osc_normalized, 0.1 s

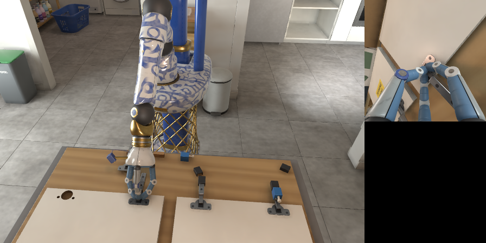R 685 106 845, 63 10 -77, -76 -11 -64, 1, tips 0 -3 144, 12 3 145, -11 3 145. Base. Camera 1161 355 1549, -76 -18 -62, -23 97 0

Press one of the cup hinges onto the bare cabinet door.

[0.002, 0.001, -0.017, 0.000, 0.000, 0.000, 1.00, 0.000, -0.024, 0.013, 0.032, 0.019, 0.023, -0.038, 0.020, 0.024, 0.000, 0.000, 0.000]
